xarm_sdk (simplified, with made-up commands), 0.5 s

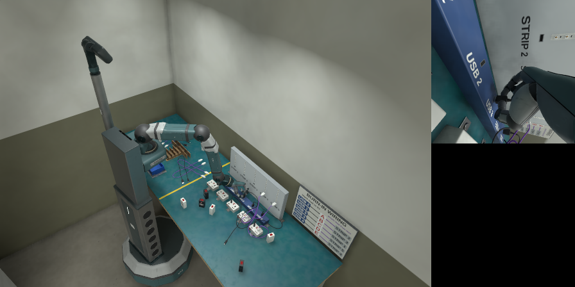R 424 -506 47, -9 -68 -73, 97 -21 8, 4, tips 15 33 106, 18 59 110, 6 45 62. Base. Camera -666 -1263 1617, 55 52 -65, 69 -72 1
arm.set_servo_cartesian([423.5, -505.6, 46.6, 174.0, 43.1, 73.6])
arm.set_gripper_position(34)
arm.move_thumb(14.8, 33.3, 106.3)
arm.move_index(18.5, 59.2, 109.5)
arm.move_middle(6.0, 45.0, 62.1)
base.move(0.0, 0.0, 0.0)

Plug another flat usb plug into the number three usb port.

arm.set_servo_cartesian([421.3, -504.7, 37.5, 174.3, 42.9, 73.9])
arm.set_gripper_position(0)
arm.move_thumb(20.8, 59.3, 88.3)
arm.move_index(24.5, 32.2, 85.5)
arm.move_middle(6.0, 44.9, 62.2)
base.move(0.1, 0.0, 0.0)
